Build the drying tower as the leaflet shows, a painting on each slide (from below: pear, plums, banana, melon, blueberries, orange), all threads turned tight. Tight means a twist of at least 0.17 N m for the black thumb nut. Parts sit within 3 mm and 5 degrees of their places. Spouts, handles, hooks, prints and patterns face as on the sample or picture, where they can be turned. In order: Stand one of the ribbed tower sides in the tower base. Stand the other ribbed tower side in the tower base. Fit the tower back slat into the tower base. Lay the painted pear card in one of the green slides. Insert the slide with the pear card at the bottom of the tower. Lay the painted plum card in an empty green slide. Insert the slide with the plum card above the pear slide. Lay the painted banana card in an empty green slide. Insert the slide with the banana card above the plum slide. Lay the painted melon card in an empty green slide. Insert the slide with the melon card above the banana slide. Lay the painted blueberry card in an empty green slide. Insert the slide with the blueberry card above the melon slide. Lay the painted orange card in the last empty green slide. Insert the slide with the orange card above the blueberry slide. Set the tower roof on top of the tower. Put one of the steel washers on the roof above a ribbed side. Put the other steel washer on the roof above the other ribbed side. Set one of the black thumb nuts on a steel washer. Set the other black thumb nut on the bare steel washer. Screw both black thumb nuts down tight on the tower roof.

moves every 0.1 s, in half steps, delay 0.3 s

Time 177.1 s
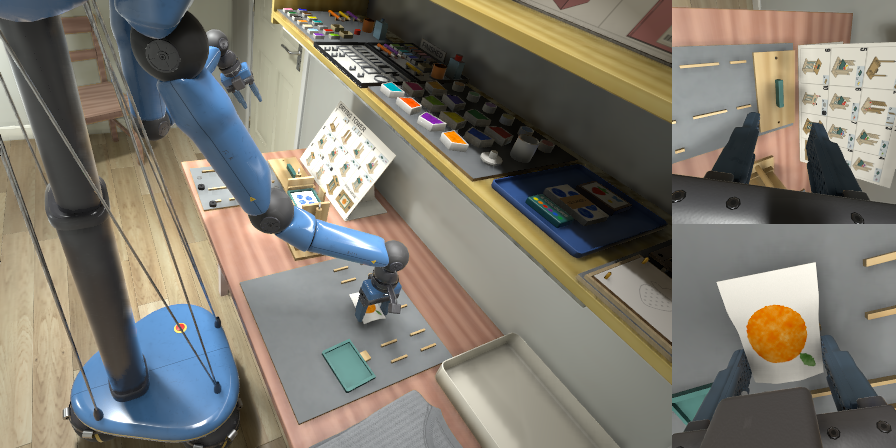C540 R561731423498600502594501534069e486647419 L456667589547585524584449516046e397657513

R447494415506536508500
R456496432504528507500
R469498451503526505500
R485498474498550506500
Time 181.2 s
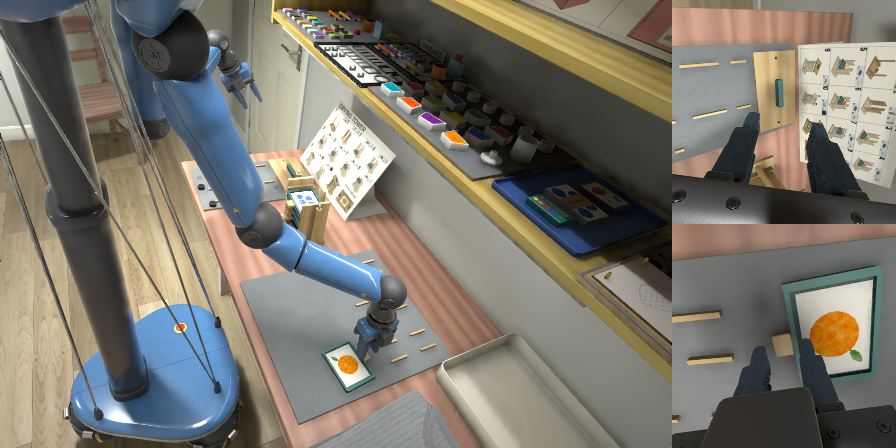C540 R559733398500600500415500447031e485648411 L456667589547585524584449516046e397657513

hold
hold
R500514500
R500526500
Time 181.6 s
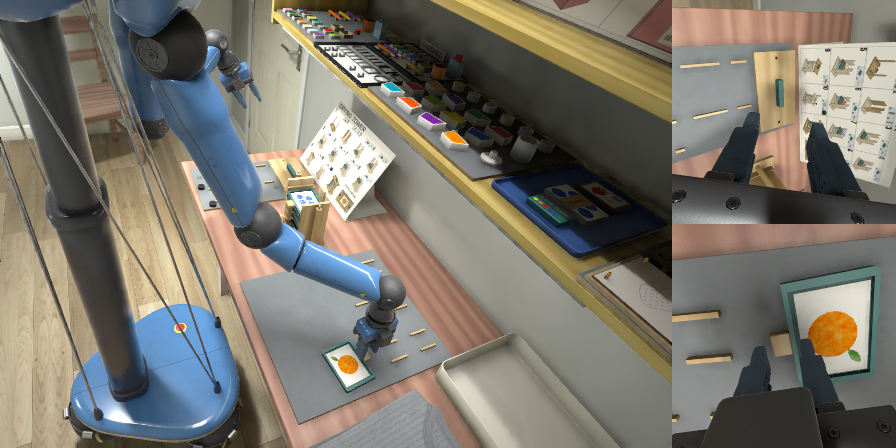C540 R559733398500600500415500447031e485648411 L456667589547585524584449516046e397657513

R500526500
R502520501
hold
R500502500
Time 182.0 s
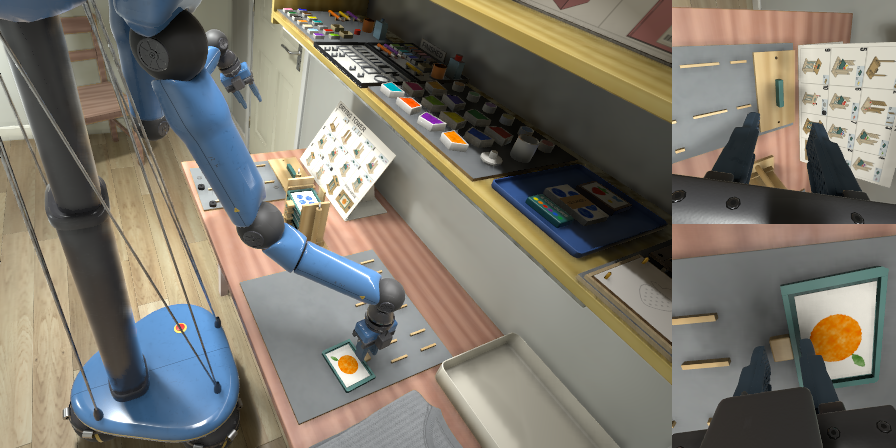C540 R559737398500600500415500447031e487646410 L456667589547585524584449516046e397657513

hold
R498502499500500500490
hold
hold
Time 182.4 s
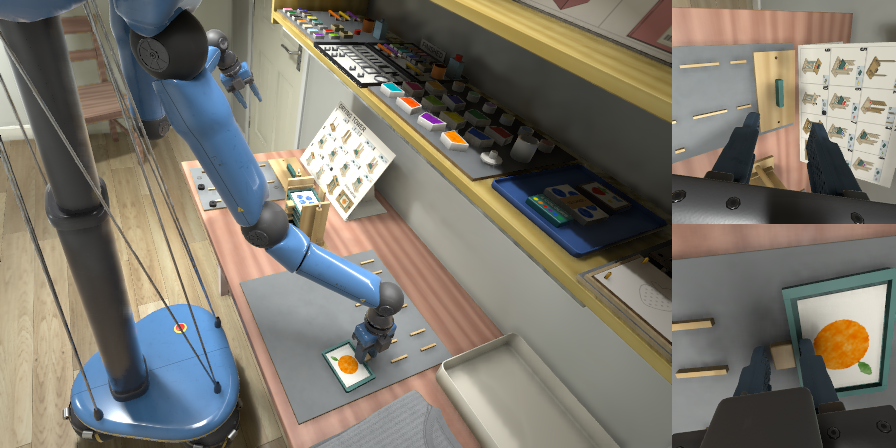C540 R559738398500600500415500447031e488646410 L456667589547585524584449516046e397657513

hold
hold
hold
R500502500502500501494
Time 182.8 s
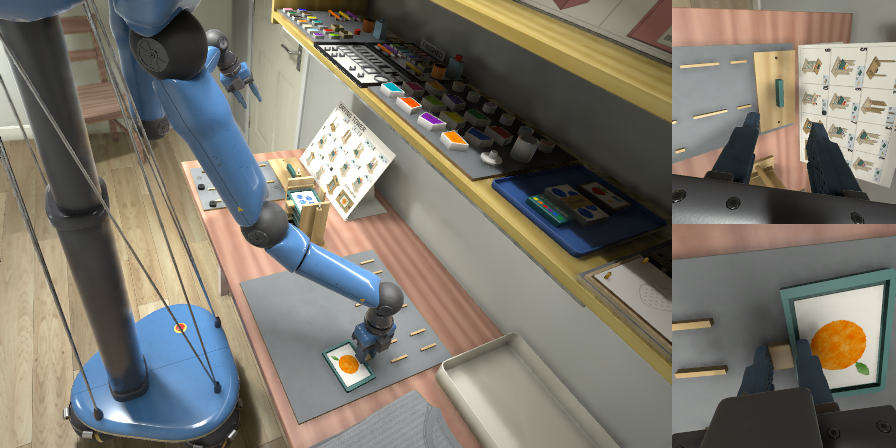C540 R559738398500600500415500447025e488646410 L456667589547585524584449516046e397657513

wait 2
R493478508500496500500
R484456518500490500500
R462454543500480500500
R438462567502468501500
R427468580500462500500
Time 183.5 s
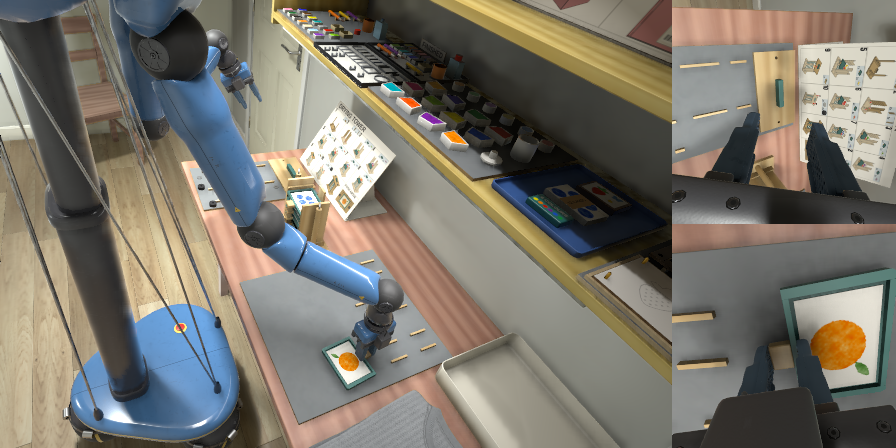C540 R557732401500600500418500442025e483648412 L456667589547585524584449516046e397657513

R427468582500462500500
R427468580502462501500
R428470578501460502500
R430470579499462502500
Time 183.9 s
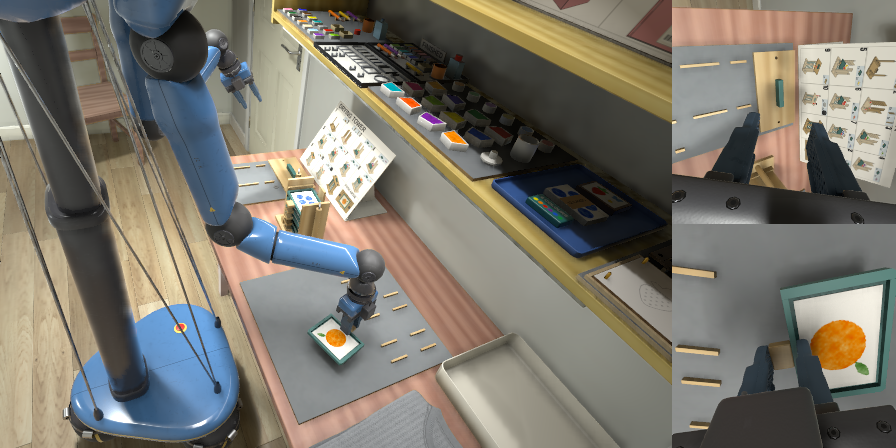C540 R543726416501600499434500424025e464655417 L456667589547585524584449516046e397657513

R430470579500462500500
R427468580502462501500
R427468580502462501500
R427468580502460501500
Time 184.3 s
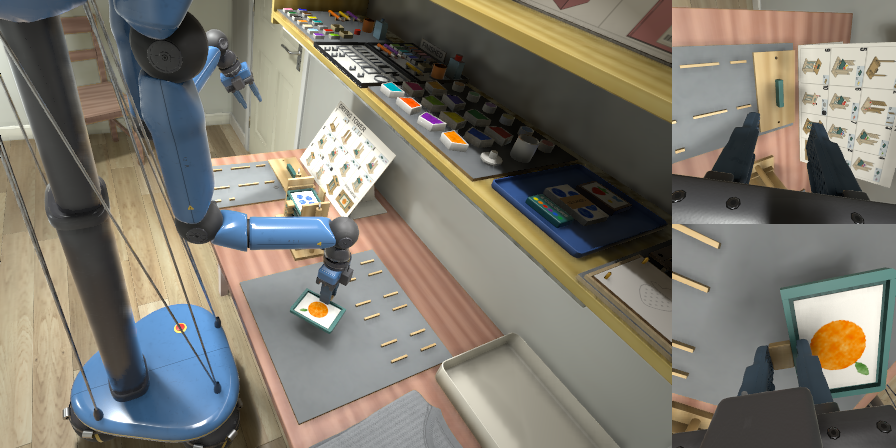C540 R526718436501600499463500407025e449657418 L456667589547585524584449516046e397657513

R428470578501460502500
R428470578499462502500
R429468581499462502500
R429468581502462501500
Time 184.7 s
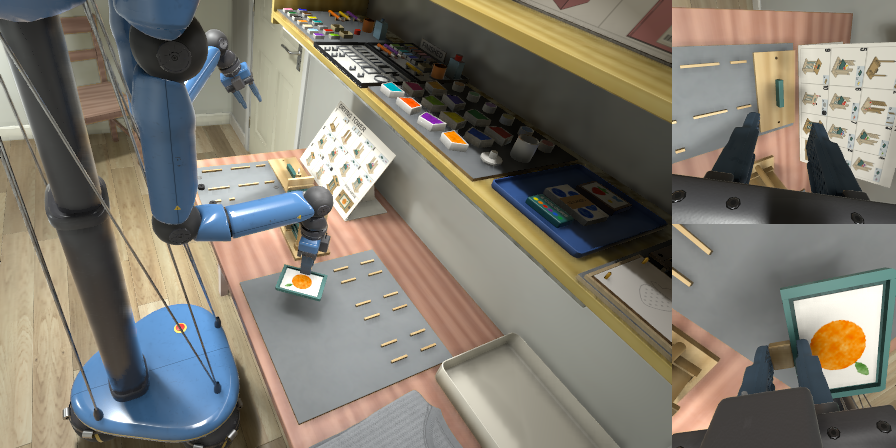C540 R512712451500600500488500401025e441656415 L456667589547585524584449516046e397657513

R427468580502462501500
R427468580501462502500
R429468581501460502500
R429468581500460500500
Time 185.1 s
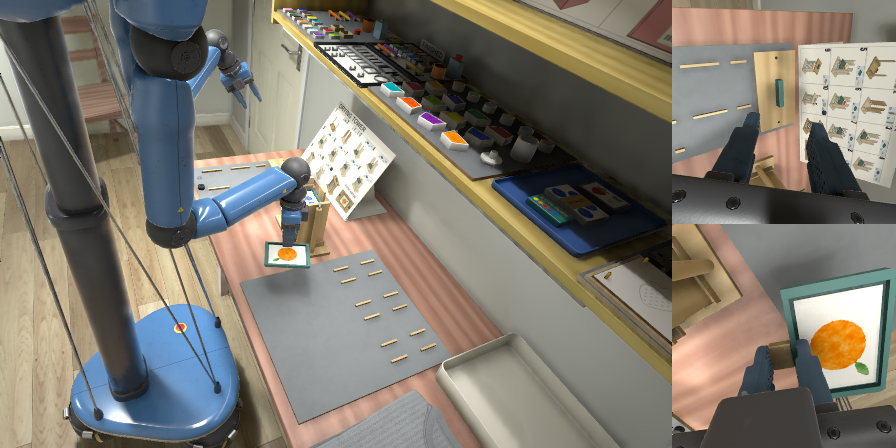C540 R496705468501600500517499401025e440656412 L456667589547585524584449516046e397657513

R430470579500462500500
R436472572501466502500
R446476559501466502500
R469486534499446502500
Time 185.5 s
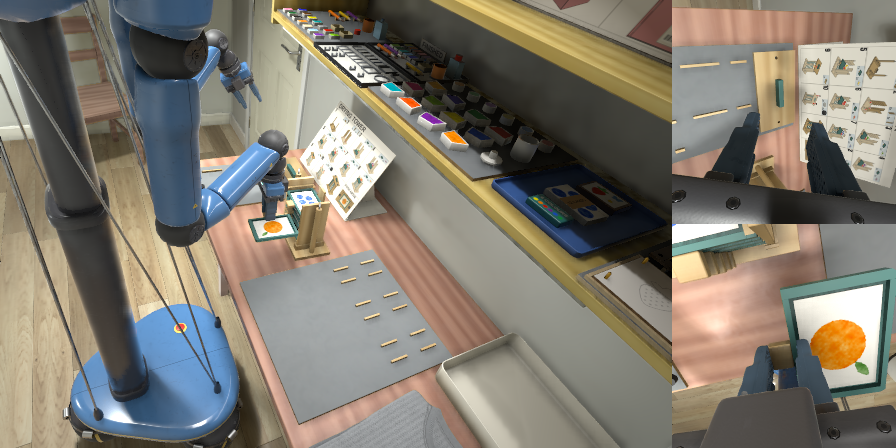C540 R479698488501600500548499412025e445657416 L456667589547585524584449516046e397657513

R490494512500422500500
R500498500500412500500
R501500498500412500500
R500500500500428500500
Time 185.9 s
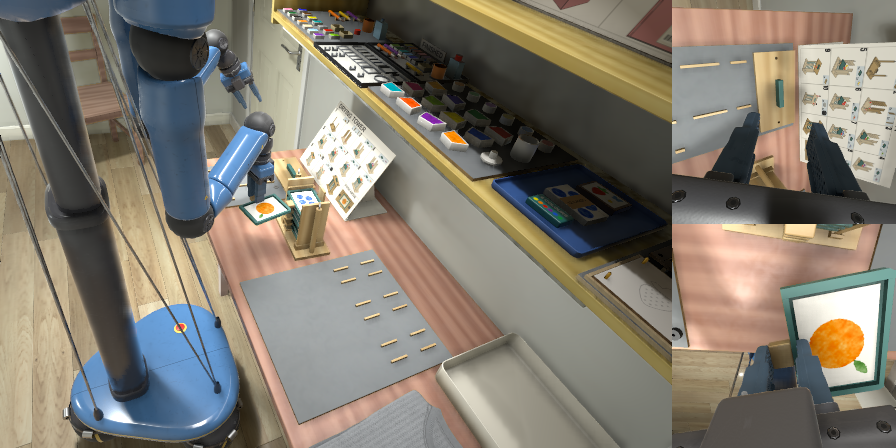C540 R473695494500600500583500444019e447656421 L456667589547585524584449516046e397657513

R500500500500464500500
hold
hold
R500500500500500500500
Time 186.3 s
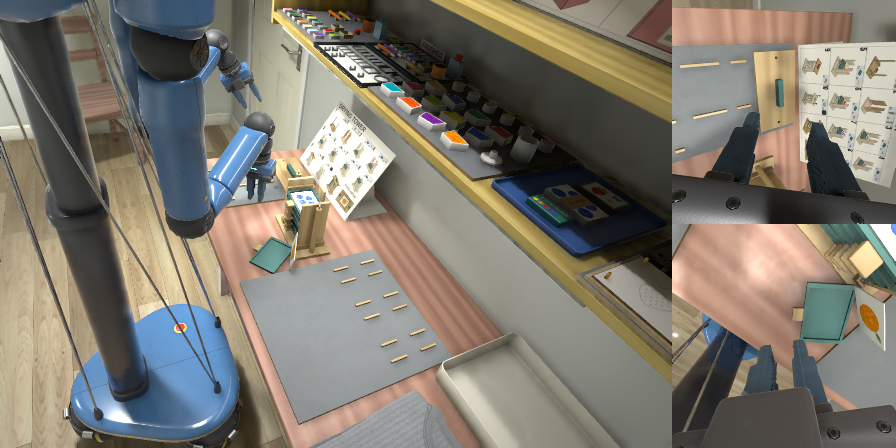C540 R473695494500600500598500482019e447656421 L456667589547585524584449516046e397657513

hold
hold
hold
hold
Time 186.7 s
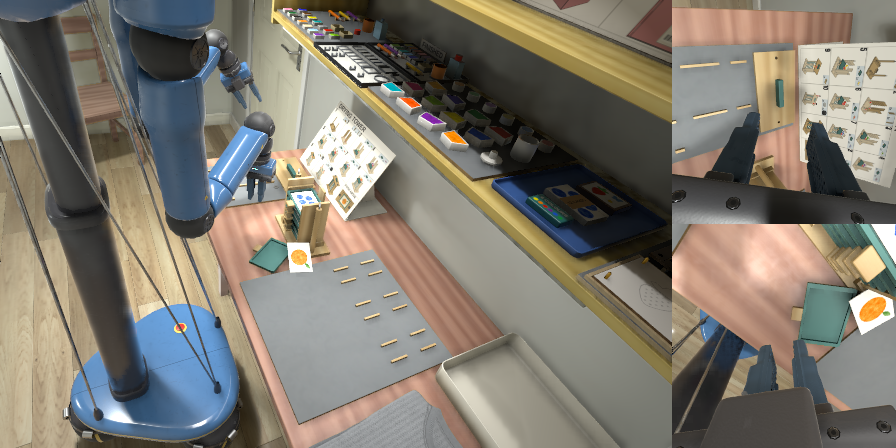C540 R473696494500600500598500482019e447656421 L456667589547585524584449516046e397657513

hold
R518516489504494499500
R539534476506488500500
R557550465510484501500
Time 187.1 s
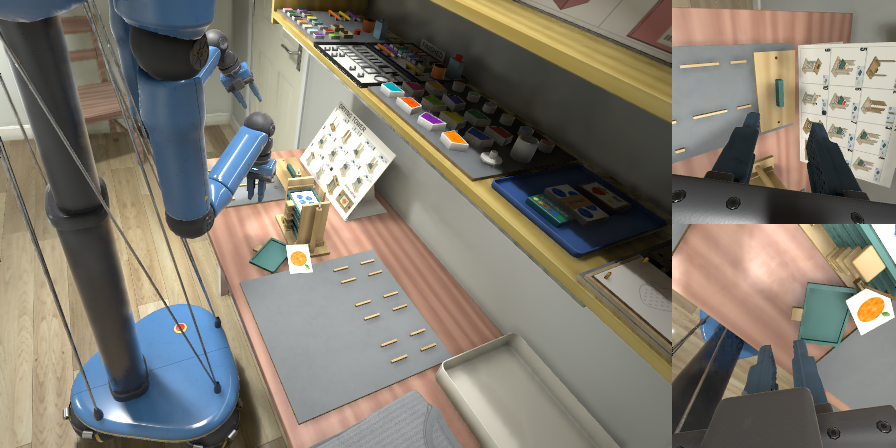C540 R474696494500600501598500483019e447656421 L456667589547585524584449516046e397657513

R569560458513480500540
R572566455513478498540
R572566455513478498540
R572566455513478498540
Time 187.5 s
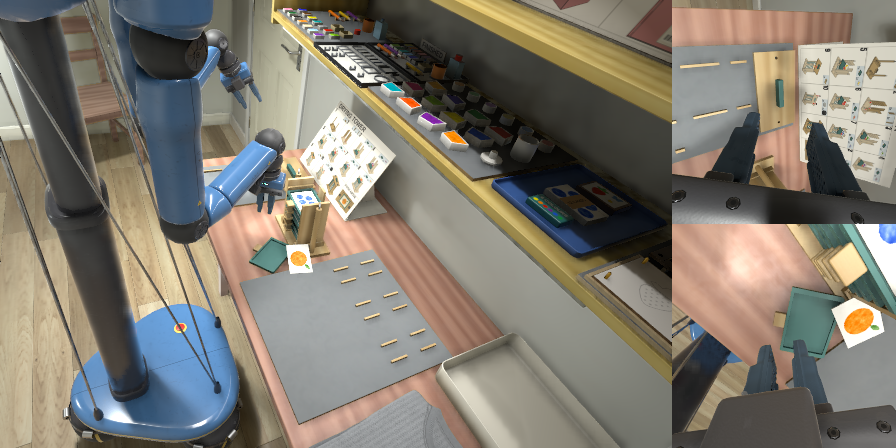C540 R487708486499600508600501496019e444657415 L456667589547585524584449516046e397657513

R574566456513478498540
R574566456513478498537
R570562457513480500500
R552546468509486499500
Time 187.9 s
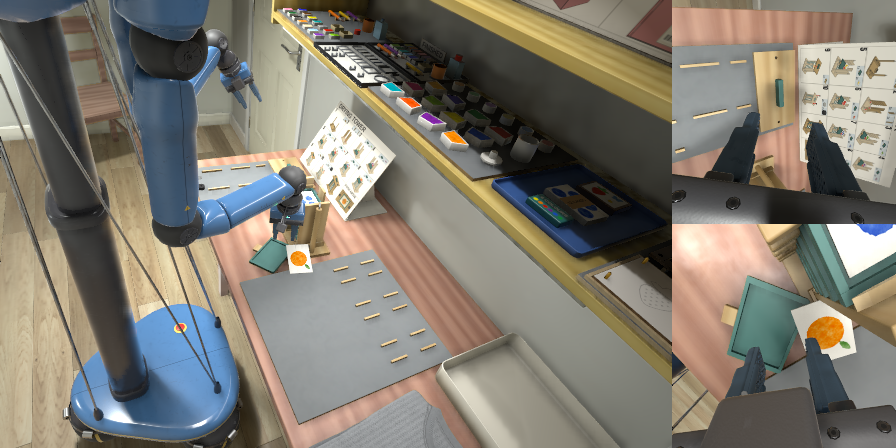C540 R503723476497598519599500513059e443657415 L456667589547585524584449516046e397657513

R532526483505492497500
R513510491502496499500
hold
hold
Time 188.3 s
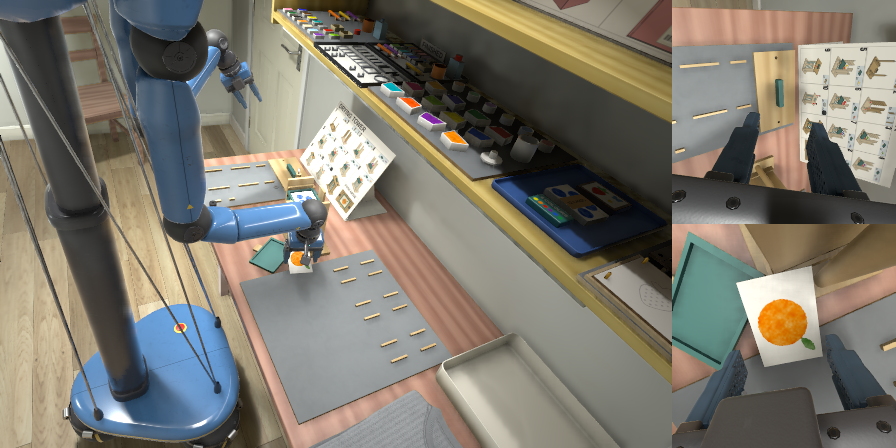C540 R513731470495597524598499522078e447657418 L456667589547585524584449516046e397657513

hold
R498518506500498500500
R496534511501498502500
R496532511
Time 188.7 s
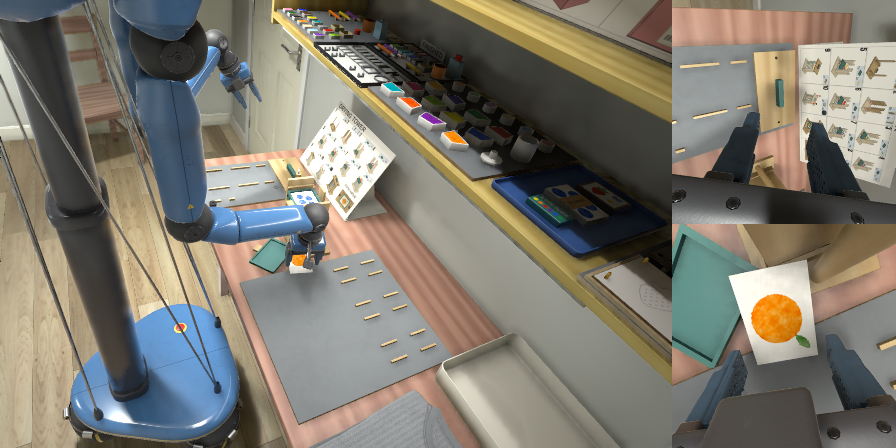C540 R513732470495597525597499523078e447657418 L456667589547585524584449516046e397657513

R496522507
R498510501
R500502500
hold
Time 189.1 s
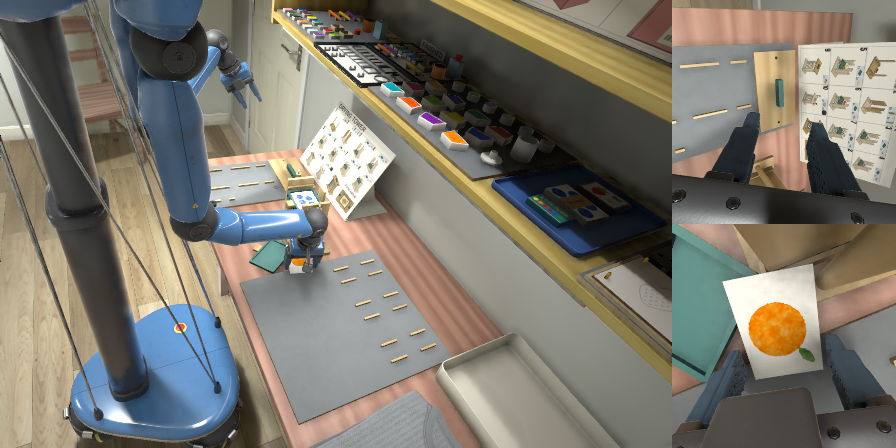C540 R512738472494597525597500524078e450656420 L456667589547585524584449516046e397657513

R500498500500500500497
R500500500500500500496
R500500500
hold
hold
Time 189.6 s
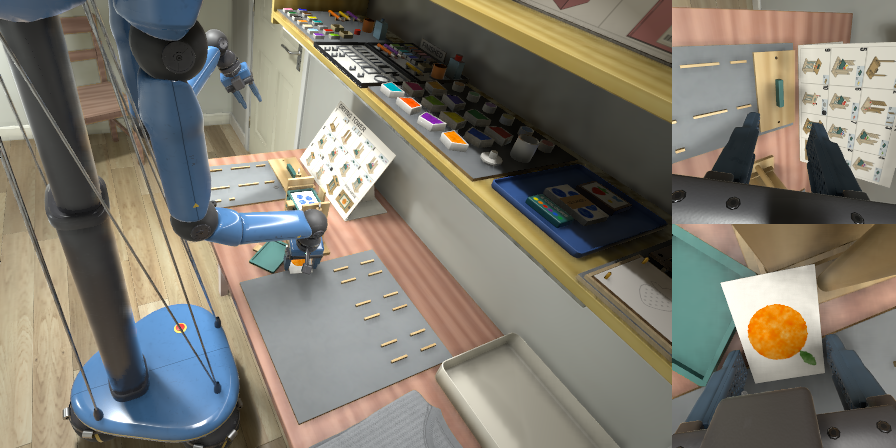C540 R512738472494597525597500524078e450656420 L456667589547585524584449516046e397657513

R498500499500500500497
hold
R500500500500500500497
hold
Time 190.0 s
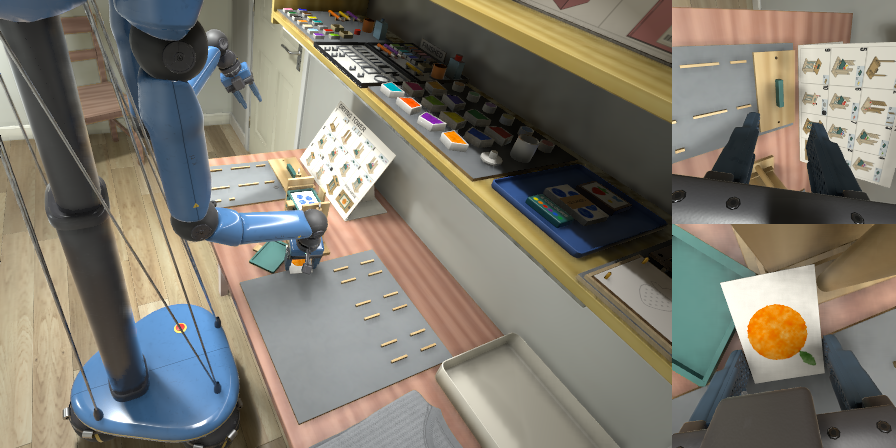C540 R512738472494597525597500524071e450656420 L456667589547585524584449516046e397657513

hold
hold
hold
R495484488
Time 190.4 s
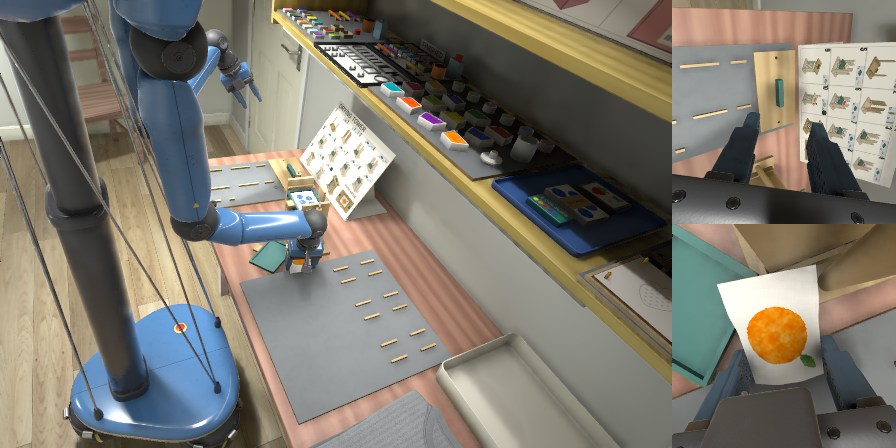C540 R512738472494597525597500524068e450656420 L456667589547585524584449516046e397657513

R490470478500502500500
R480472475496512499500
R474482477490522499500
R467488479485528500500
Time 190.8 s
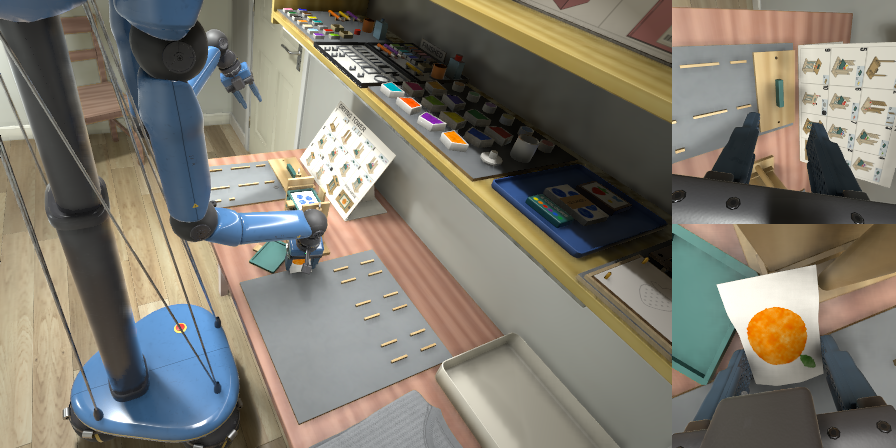C540 R511735470494597525597500523071e447657418 L456667589547585524584449516046e397657513

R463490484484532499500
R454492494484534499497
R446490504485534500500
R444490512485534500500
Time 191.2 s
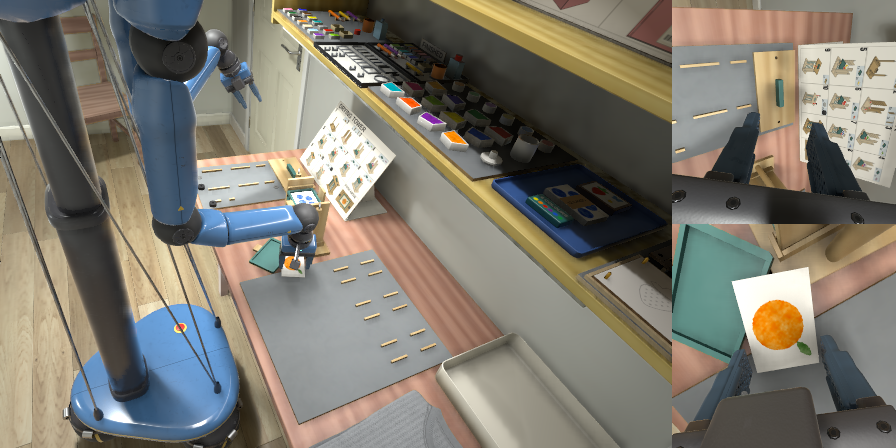C540 R504732465499599516600500503068e439656413 L456667589547585524584449516046e397657513

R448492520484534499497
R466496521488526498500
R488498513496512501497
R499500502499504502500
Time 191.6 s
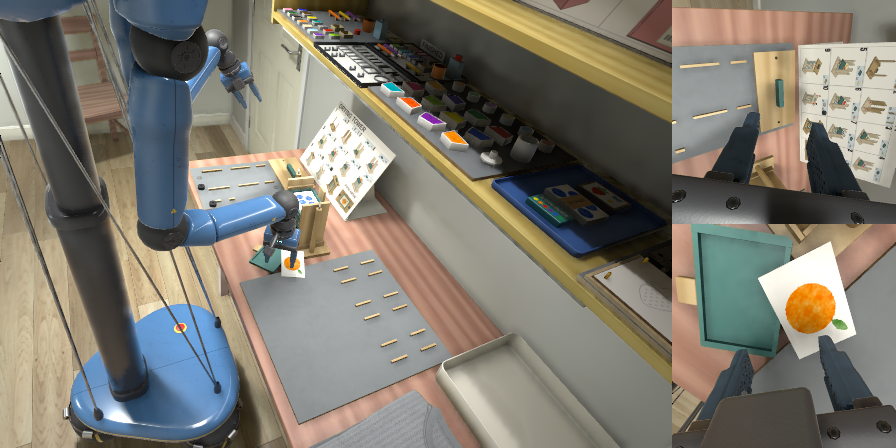C540 R494730467503600505598498480062e437656408 L456667589547585524584449516046e397657513

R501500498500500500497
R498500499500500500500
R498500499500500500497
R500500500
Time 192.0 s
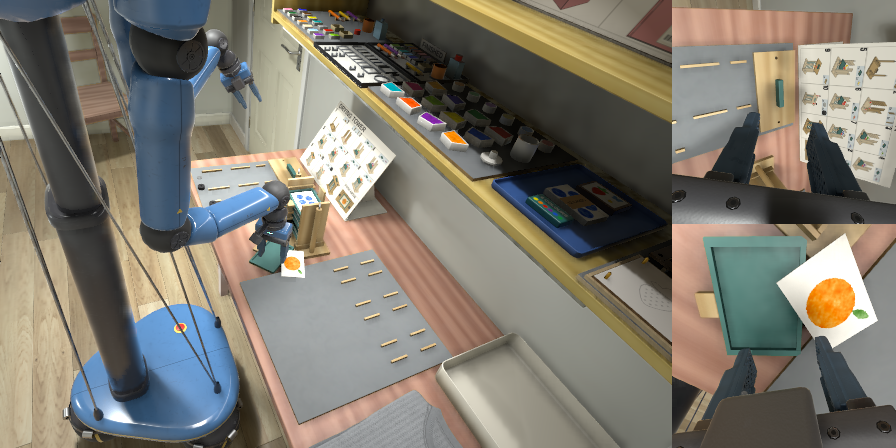C540 R491730469503600501596497471056e438656408 L456667589547585524584449516046e397657513

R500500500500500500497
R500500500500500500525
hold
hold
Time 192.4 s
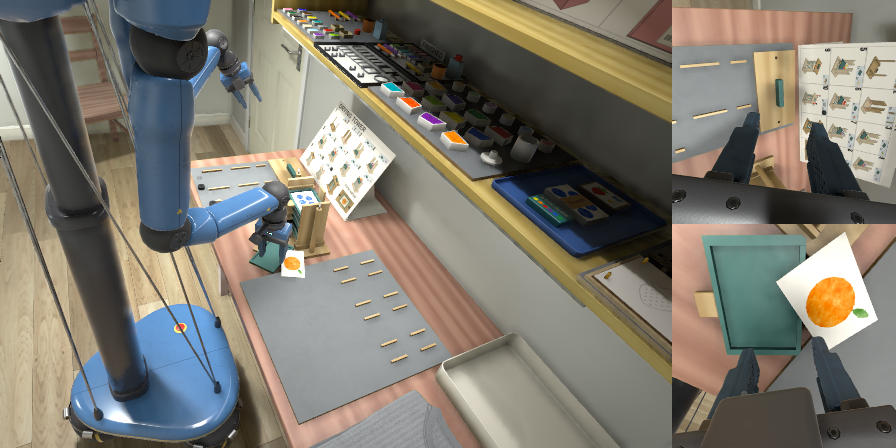C540 R491730469504600501596497471050e438656408 L456667589547585524584449516046e397657513

hold
hold
hold
hold
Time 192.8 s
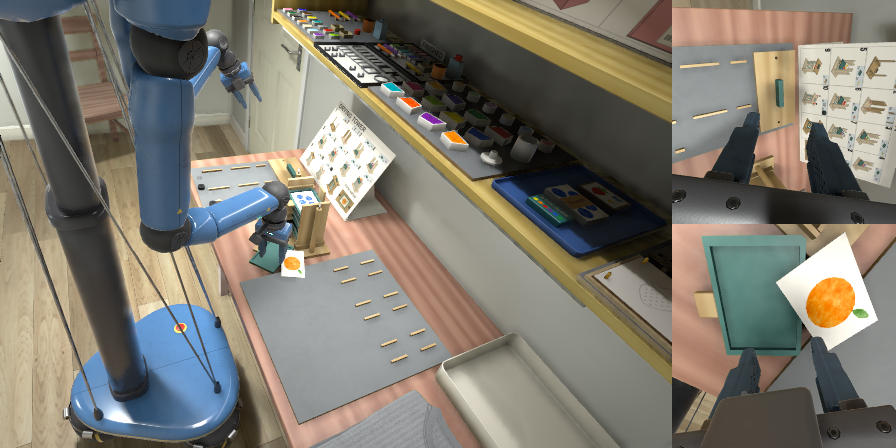C540 R491730469504600501596497471065e438656408 L456667589547585524584449516046e397657513

hold
R522502496503486503497
R545506491505470506500
R554510487506464508500
R554510487506464508500
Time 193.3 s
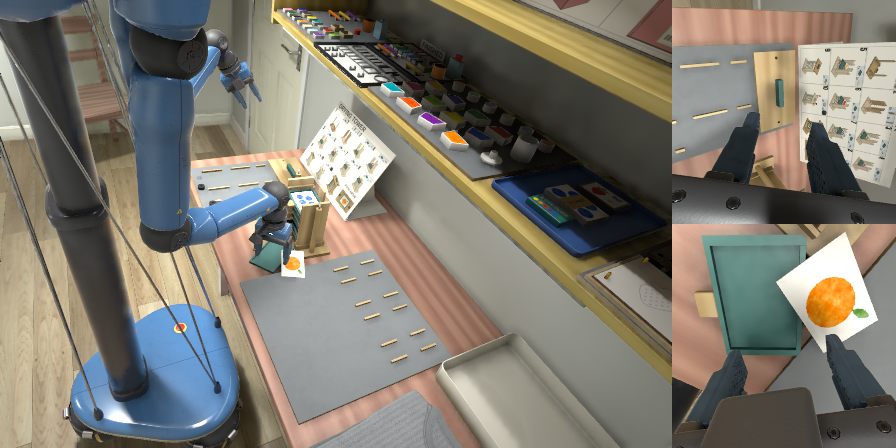C540 R491730469503600501596497473078e439656409 L456667589547585524584449516046e397657513

R550508486505466506500
R544508486505468504500
R528504492503480503500
hold
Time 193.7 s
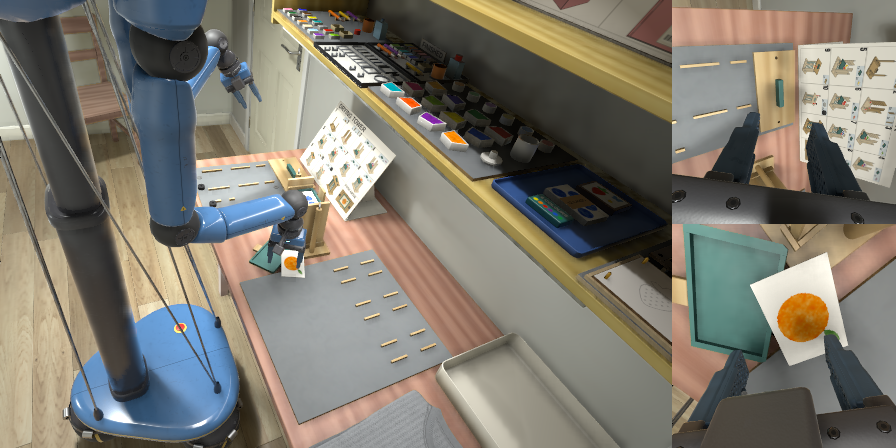C540 R503732466496600506600504499075e444657416 L456667589547585524584449516046e397657513

hold
hold
R498516501496500499500
R497530503494500498500
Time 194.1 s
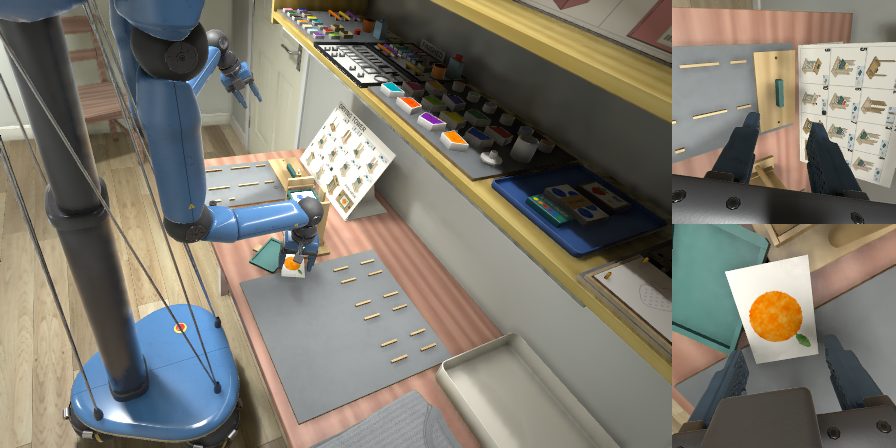C540 R508733465493600507599506511075e447657418 L456667589547585524584449516046e397657513

R499524502
R502512501
R500508500
R498508499
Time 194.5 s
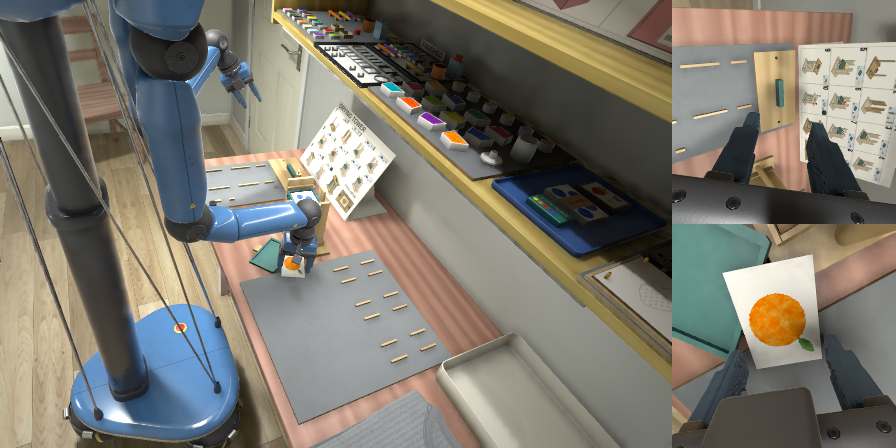C540 R507737465494600505599505511075e448657419 L456667589547585524584449516046e397657513

hold
hold
R500500500500498500497
hold
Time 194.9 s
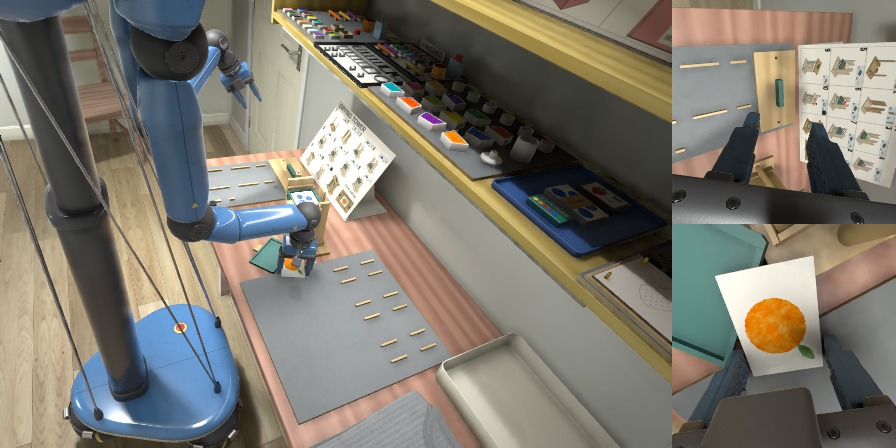C540 R507739465494600505599505511075e448657419 L456667589547585524584449516046e397657513

R500500500500500500500
R500500500500500500496
hold
R500500500500500500497
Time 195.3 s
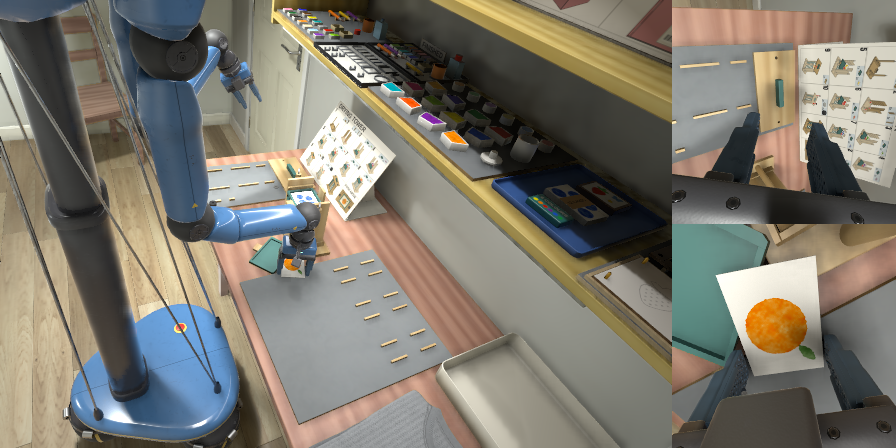C540 R507739465494600505599505512072e448657419 L456667589547585524584449516046e397657513

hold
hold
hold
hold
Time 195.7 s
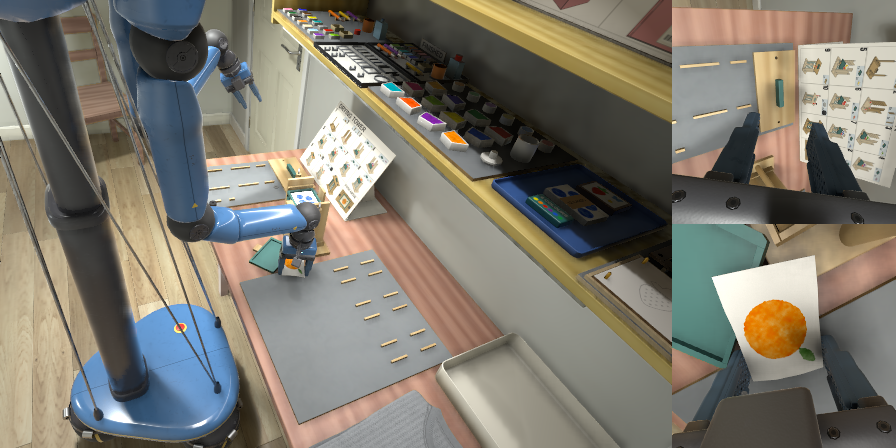C540 R507739465494600505599505512068e448657419 L456667589547585524584449516046e397657513

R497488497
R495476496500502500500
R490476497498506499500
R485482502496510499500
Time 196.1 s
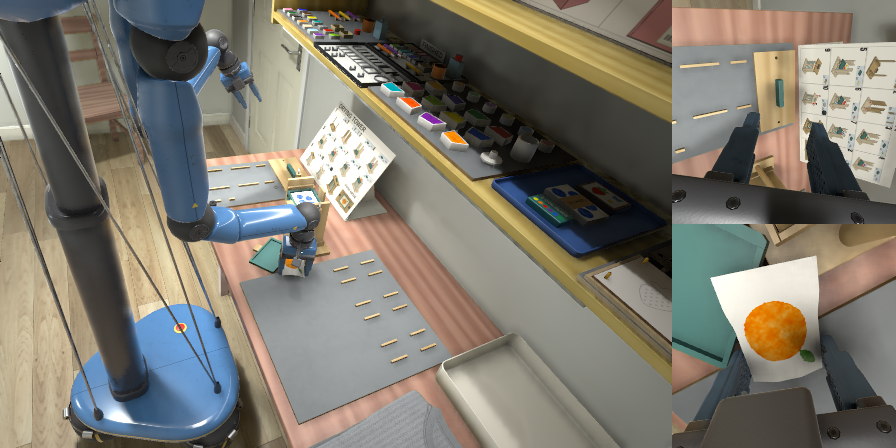C540 R507739465494600505599505512068e448657419 L456667589547585524584449516046e397657513

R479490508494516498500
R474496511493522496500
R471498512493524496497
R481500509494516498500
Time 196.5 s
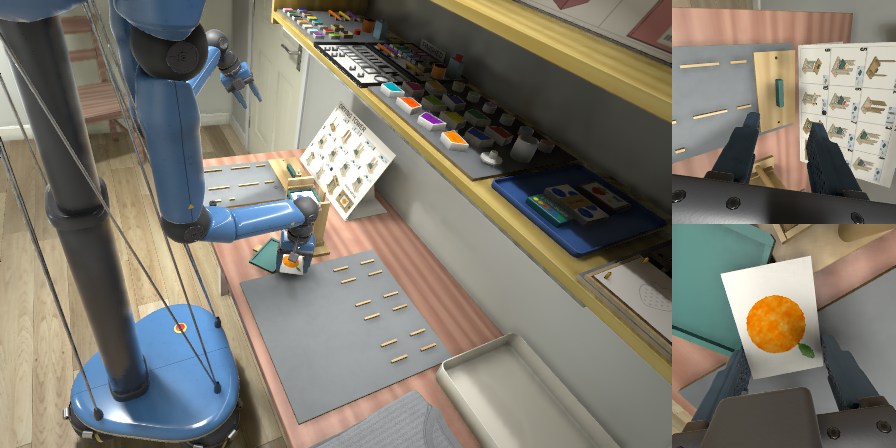C540 R505734465495600503600505506068e445657417 L456667589547585524584449516046e397657513

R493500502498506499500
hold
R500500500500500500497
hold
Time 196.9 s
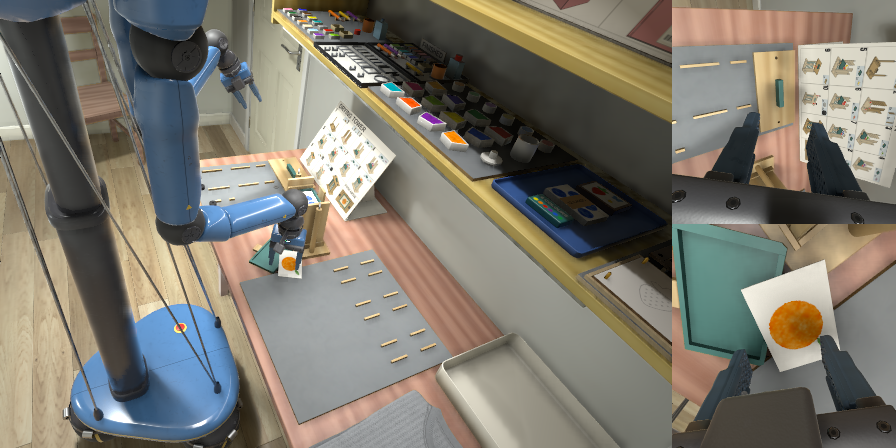C540 R500734467498600498600502492065e444657415 L456667589547585524584449516046e397657513

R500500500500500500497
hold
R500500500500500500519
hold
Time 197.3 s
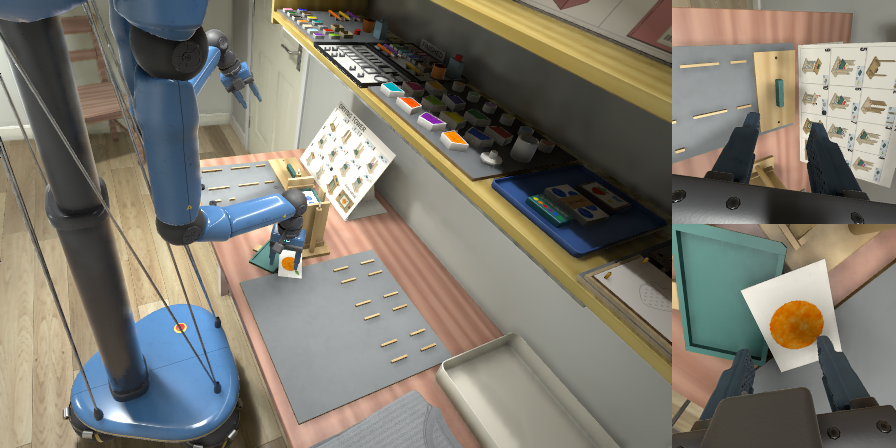C540 R500734467498600499600502491059e444657415 L456667589547585524584449516046e397657513

hold
hold
hold
hold
hold
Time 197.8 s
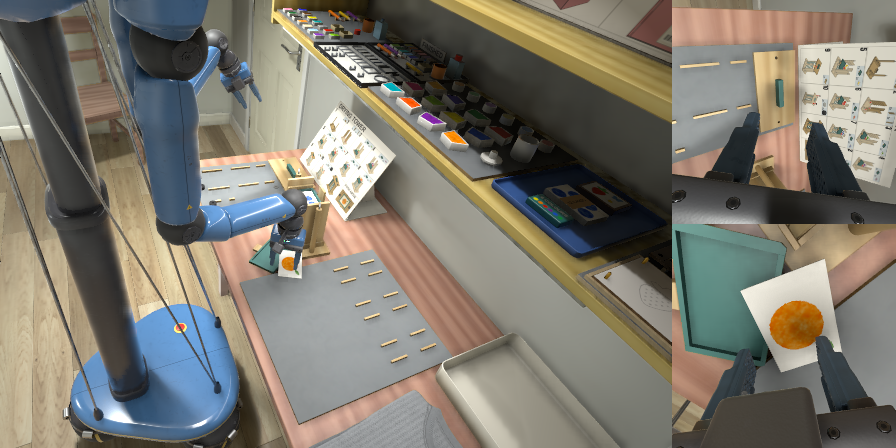C540 R500734467498600499600502491074e444657416 L456667589547585524584449516046e397657513

hold
R510498516508492502500
R519498533515484507500
R522500538517482507497
R520500536517482507500
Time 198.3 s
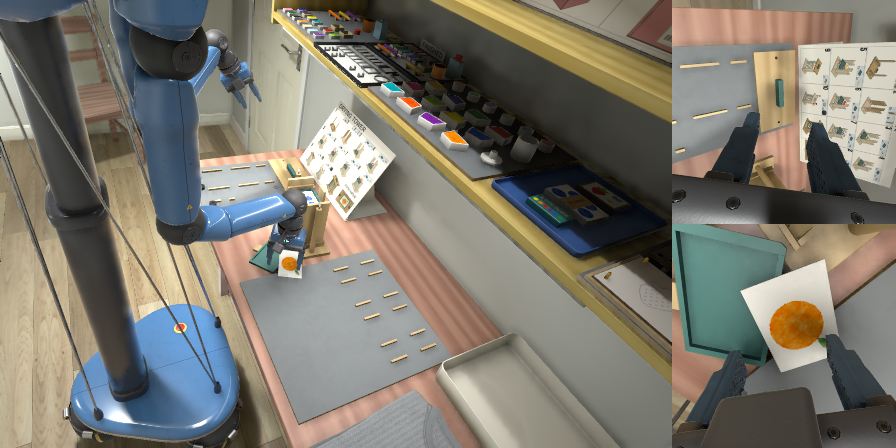C540 R501734469497600501600503494078e445657416 L456667589547585524584449516046e397657513

R513500521511488504500
R505500506
hold
hold
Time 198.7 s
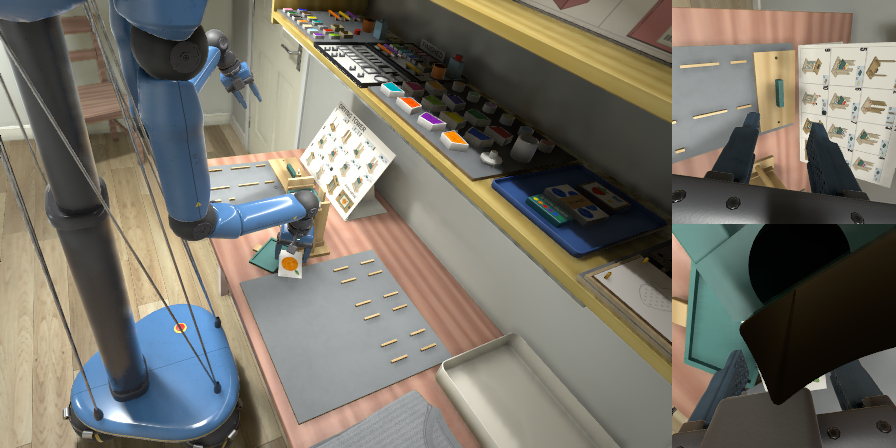C540 R505734476492599511599508507075e449656420 L456667589547585524584449516046e397657513

hold
hold
hold
R499506502
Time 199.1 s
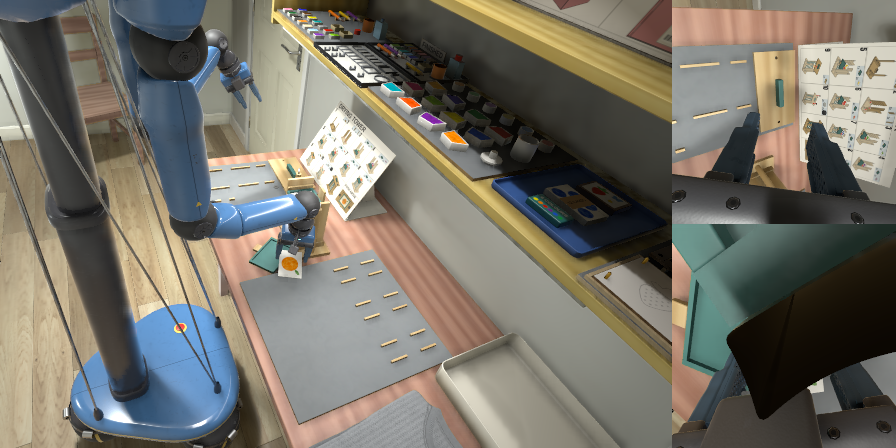C540 R505734476492599512599507507075e449656420 L456667589547585524584449516046e397657513

R498514501
R498516501
R499514502
R499508502
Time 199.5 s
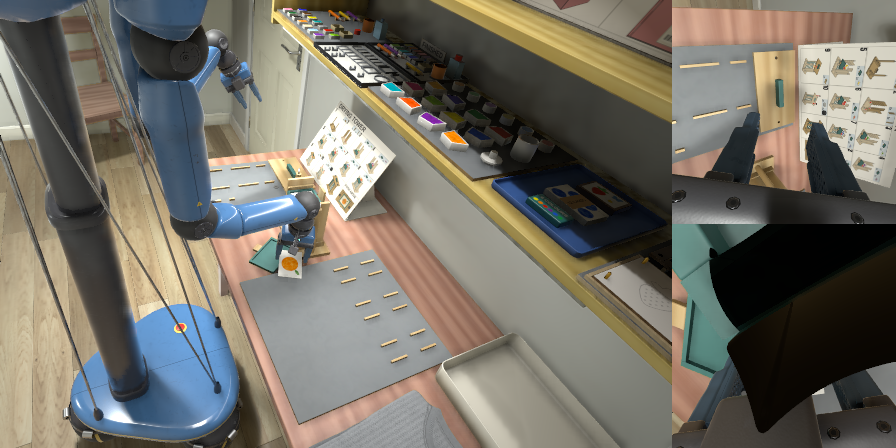C540 R505736476492599511599508507075e450656420 L456667589547585524584449516046e397657513

hold
hold
R498500499500500500497
R498500499500500500496
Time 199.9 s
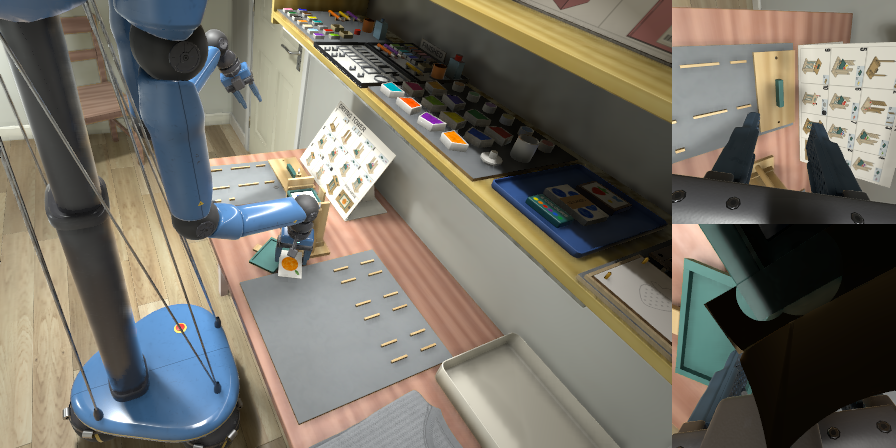C540 R504738476492599511599507507075e450656421 L456667589547585524584449516046e397657513

hold
hold
hold
R501500498500500500497
hold
